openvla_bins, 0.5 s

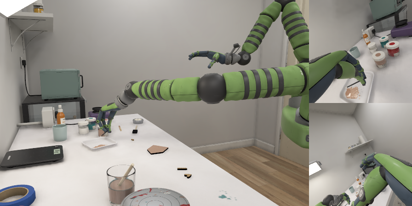R 241 -218 1352, -80 39 -46, -60 -47 64, 118, tips 15 -28 141, 23 110 144, 6 110 144. L -219 126 1216, -15 94 32, 95 22 -20, 0, tips 15 -35 146, 23 -50 144, 7 -51 144. Camera 400, -1 -98 -17

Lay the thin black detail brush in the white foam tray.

128 128 128 128 128 128 255 128 128 128 128 128 128 128 128 128 119 133 125 127 123 124 0 128 128 128 128 128 128 128 128 128
